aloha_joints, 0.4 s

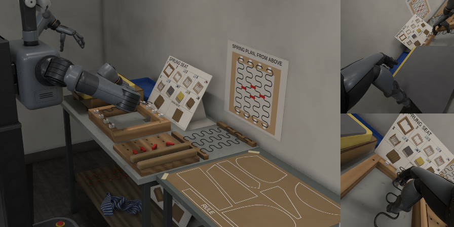R joints 55 39 -75 119 24 -91 94, 508 6 77, 2 0 -100, 100 -8 2, 70, tips 17 3 124, 28 90 125, 6 89 125, -14 43 56. L joints -5 54 48 117 88 -95 -22, 431 489 277, 16 -7 -98, -86 49 -17, 96, tips 17 13 122, 29 -106 123, 6 -107 125, -18 -107 121. Torso joints 644. Base. Camera -582 -1996 960, 52 77 -38, 83 -56 1
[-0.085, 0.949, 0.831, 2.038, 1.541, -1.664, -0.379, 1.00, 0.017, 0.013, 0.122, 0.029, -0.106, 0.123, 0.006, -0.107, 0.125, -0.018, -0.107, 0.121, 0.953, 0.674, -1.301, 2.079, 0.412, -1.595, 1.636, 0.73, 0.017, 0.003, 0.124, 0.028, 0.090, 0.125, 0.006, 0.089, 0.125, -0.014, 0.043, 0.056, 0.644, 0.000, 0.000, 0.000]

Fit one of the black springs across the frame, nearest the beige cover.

[-0.085, 0.949, 0.832, 2.039, 1.542, -1.664, -0.378, 1.00, 0.017, 0.013, 0.122, 0.029, -0.106, 0.123, 0.006, -0.107, 0.125, -0.018, -0.107, 0.121, 1.029, 0.450, -1.339, 1.906, 0.408, -1.637, 1.677, 0.57, 0.018, 0.013, 0.124, 0.028, 0.084, 0.125, 0.006, 0.087, 0.124, -0.013, 0.043, 0.057, 0.644, 0.000, 0.000, 0.000]
